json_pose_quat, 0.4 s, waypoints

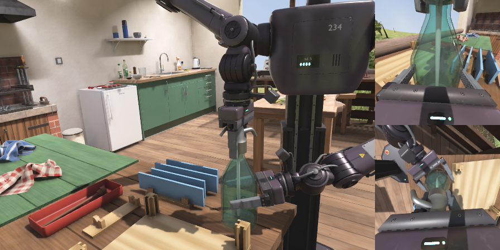R 402 -234 991, 0 0 -100, 95 -32 0, 42. L 404 -248 868, 19 -97 -17, -98 -18 -6, 110. Base. Camera 1033 -188 1239, -93 -26 -27, -25 97 -6
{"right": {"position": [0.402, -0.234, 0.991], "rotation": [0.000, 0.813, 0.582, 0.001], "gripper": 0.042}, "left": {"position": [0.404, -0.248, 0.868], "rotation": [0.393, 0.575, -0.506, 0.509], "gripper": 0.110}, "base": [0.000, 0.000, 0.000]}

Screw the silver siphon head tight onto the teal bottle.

{"right": {"position": [0.402, -0.234, 0.979], "rotation": [0.000, 0.918, 0.396, 0.002], "gripper": 0.022}, "left": {"position": [0.404, -0.248, 0.873], "rotation": [0.269, 0.448, -0.622, 0.584]}, "base": [0.000, 0.000, -0.001]}
